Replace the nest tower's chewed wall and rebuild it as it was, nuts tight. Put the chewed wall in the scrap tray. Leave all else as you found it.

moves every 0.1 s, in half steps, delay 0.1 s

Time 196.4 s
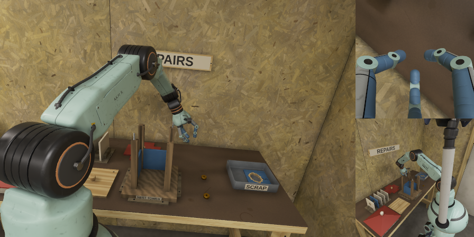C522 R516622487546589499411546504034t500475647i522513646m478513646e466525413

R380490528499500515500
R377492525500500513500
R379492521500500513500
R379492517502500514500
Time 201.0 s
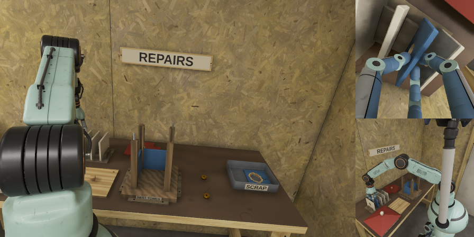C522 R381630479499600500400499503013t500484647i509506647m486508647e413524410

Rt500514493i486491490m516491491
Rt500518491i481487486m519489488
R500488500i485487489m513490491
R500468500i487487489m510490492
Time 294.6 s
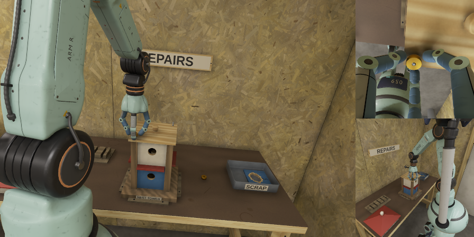C522 R465590418500600499599500487031t500476646i520512646m479512646e448470355

R500500500500396500500
R500500500500398500500
R500500500500396500500
R500500500500398500500
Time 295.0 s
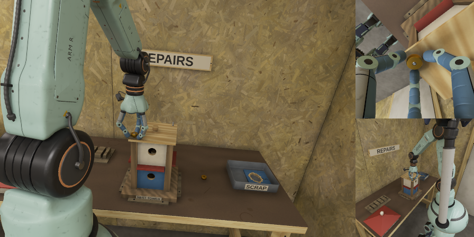C522 R465590418500600500585500553032t500476646i521512646m479512646e448470355

R500500500500398500500
R499500502500396500500
R499500502500394500500
R500500500500396500500
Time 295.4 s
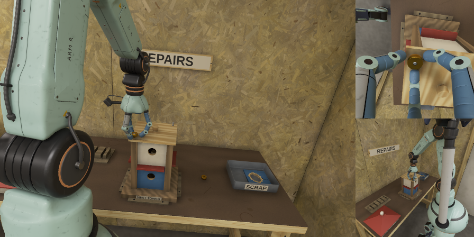C522 R465590418500600500522500597032t500476646i521512646m479512646e448470355

R501500498500398500500
R500500500500396500500
R500500500501396498500
R500500500501396498500
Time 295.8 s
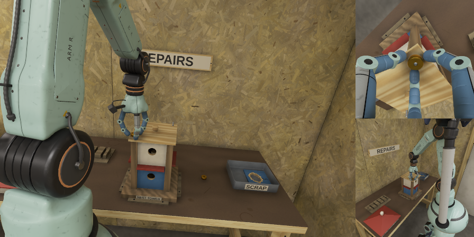C522 R465590418500600501439500579032t500476646i521512646m479512646e447469354

R500500500498396499500
R500500500498396499500
R500500500500398500500
R500500500500396500500
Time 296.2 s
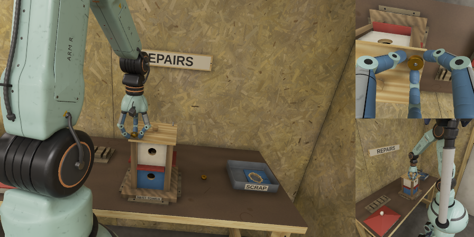C522 R465590418500600500402500521032t500476646i521512646m479512646e447469355

R500500500500398500500
R500500500500398500500
R500500500500404500500
R500500500500440500500
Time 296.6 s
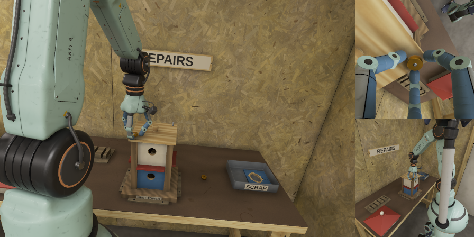C522 R465590418500600500415500447032t500476646i521512646m479512646e448469355

hold
R500500500500498500500
hold
R500500500500496500500t500504500i497498500m504498500
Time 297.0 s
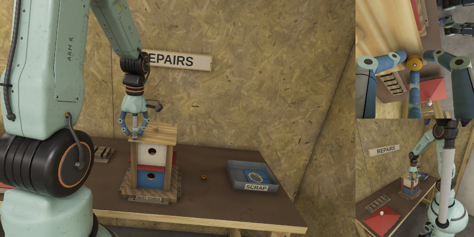C522 R465590418500600500426500433032t500476646i521512646m479512646e448470355

R500498500500472500500
R500498500500452500500t500504500
R500498500500454500500t500504500i497498500m504498500
R500500500500474500500t500504500i497498500m500501500
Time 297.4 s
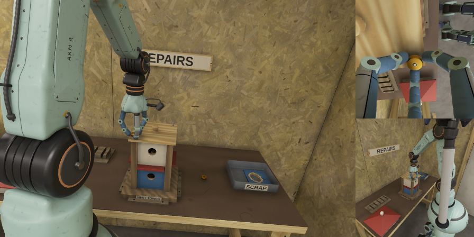C522 R465589418499600500444500417025t500480646i518510646m482510647e448469355

R498500499500528500500t500499500i497498500m500501500
R498500499500582500500t500502499i498499499m504498498
R500500500500604500500t500507497i492496496m510494496
R500500500500608500500t500512495i486493493m515491493
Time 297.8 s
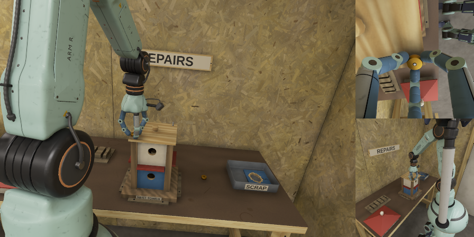C522 R465589418500600500420500440023t500481646i517509646m483510646e447469354

R500500500500608500500t500513494i484492492m516490492
R500500500500610500500m515490492
R500500500500608500500i485493492
R500500500500606500500m514490492
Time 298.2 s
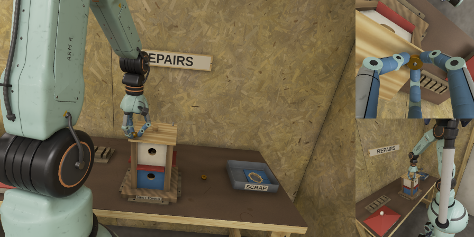C522 R465589418500600500402500518020t500483646i516508646m485510646e447469354

R500500500500608500500
R500500500500608500500
R500500500500608500500
R500500500500608500500
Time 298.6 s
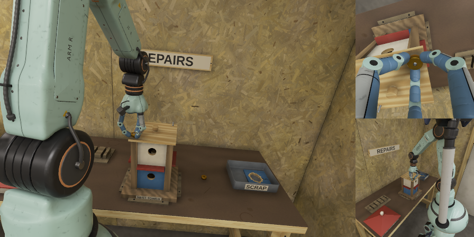C522 R465589418501600500446500584020t500483646i516508646m485510646e447469355

R502500501502608501500
R502500501502608501500
R502500501500608500500
R502500501500608500500
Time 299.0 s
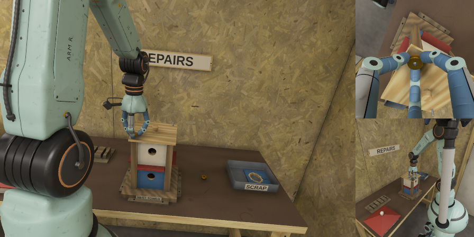C522 R465589418500600500535500594020t500483646i516508646m485510646e447469355

R502500501500608500500
R502500501500608500500
R502500501502608501500
R502500501502608501500
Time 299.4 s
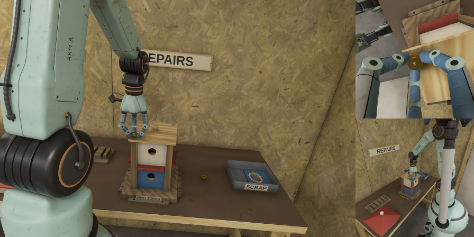C522 R465590418500600499588500548020t500482646i516508646m485509646e447470355

R500500500500608500500
R500500500500608500500i484494492m513490492
R502500501500608500500
R503500499500608500500
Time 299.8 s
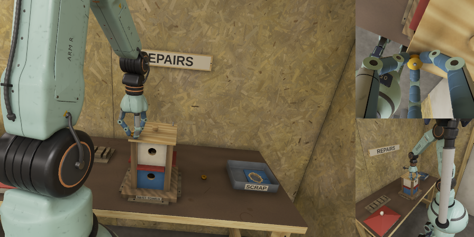C522 R465590418500600500595500468020t500482646i516508646m484509646e448470355

R501500498500608500500
R500500500500608500500
R500500500500608500500
R500500500500600500500
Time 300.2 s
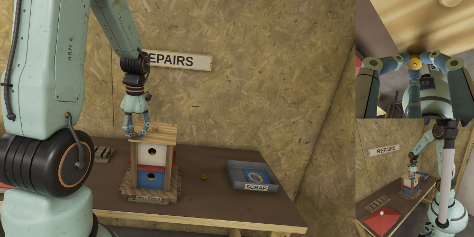C522 R465590418499600500541500409020t500482646i515509646m484509646e448470355

R500500500500562500500
R500500500500522500500
Rt500510496i488494494m512492494
Rt500508496i491495495m510493495
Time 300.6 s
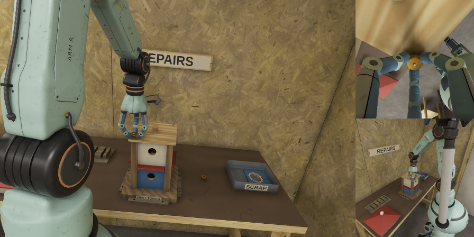C522 R465590418499600500504500400020t500482646i515509646m484509646e448470355

R500500500500502500500t500506497i493496496m508495496
R500500500500512500500t500502499i497499499m503498499
R500500500500512500500t500499500i500501500m499500500
R500500500501470498500t500497500i502502500m497501500
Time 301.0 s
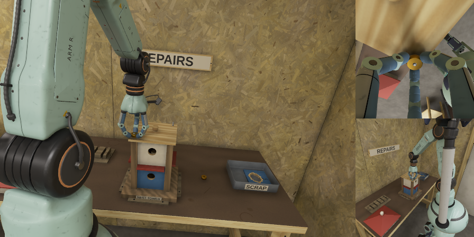C522 R465590418499600500498500400022t500481646i516509646m483510646e448470355

R500500500501424498500t500496500i503502500m496502500
R500500500500402500500
R500500500498396499500t500498500i502501500
R500500500498398499500t500498500i502501500
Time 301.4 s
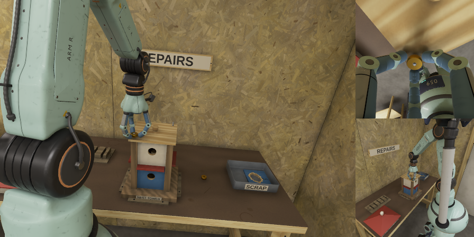C522 R465590418500600500561500421030t500477646i519511646m479511646e447470355

R500500500500398500500
R500500500500396500500
R500500500500396500500m500501500
R500500500500398500500
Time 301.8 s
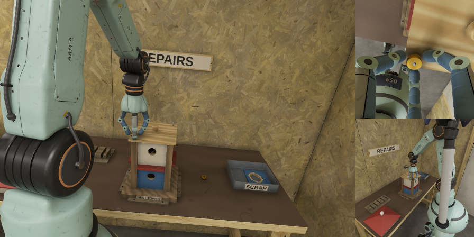C522 R465590418500600500599500487032t500476646i520512646m479512647e447470355

R500500500500396500500
R500500500500398500500
R500500500500396500500
R500500500498396499500
